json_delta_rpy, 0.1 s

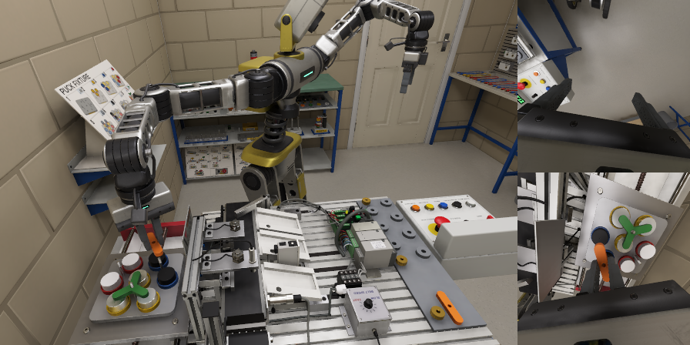R 68 -692 1035, 0 0 -100, -40 -92 0, 16. L 397 244 1162, 0 0 -100, 0 100 0, 110. Base. Camera 516 -956 1485, -46 71 -53, 85 52 -4

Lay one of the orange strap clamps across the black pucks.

{"right": {"position": {"x": 0.1, "y": 0.2, "z": -6.6}, "grip": 0.08}}
